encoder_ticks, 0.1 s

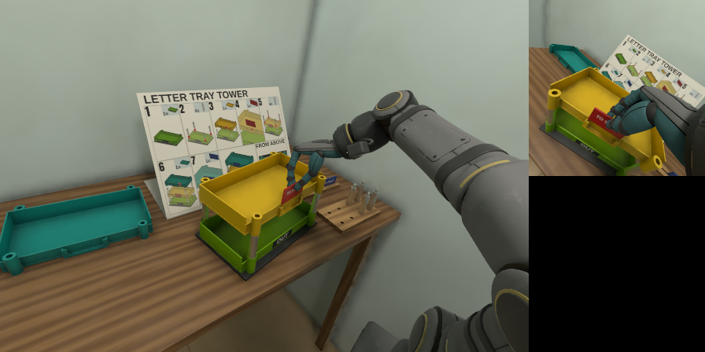R joints 80 -34 36 117 61 74 -47, 397 -39 173, 10 28 -96, 100 -3 9, 0, tips 12 33 104, 20 44 105, 5 44 105. Torso joints 326. Camera 172 360 450, 52 -68 -51, -75 -66 12
2960,1665,2462,3378,2742,2885,1508,0,12,33,104,20,44,105,5,44,105,326

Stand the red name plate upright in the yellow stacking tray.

2957,1668,2462,3388,2747,2880,1507,0,12,46,99,18,37,103,4,37,102,326
